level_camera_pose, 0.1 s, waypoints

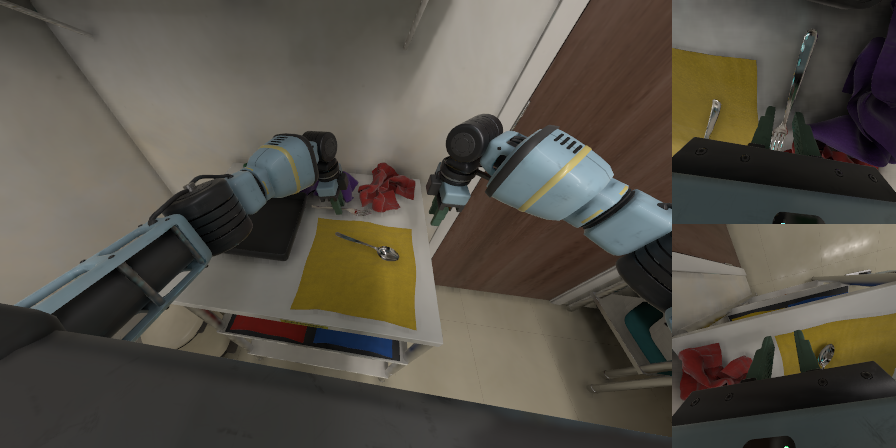R 250 418 382, 0 100 0, -16 0 -99, 29. L 11 495 491, 26 97 -4, 19 -1 98, 26. Base. Head 8 50. Camera 517, 0 76 65, 100 0 0
R563604346500600500484500401029 L503624373526597496519499598026 B500500500 E500500

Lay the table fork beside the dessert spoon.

R563604346500600500483500401029 L503625373525597496520499598026 B500501500
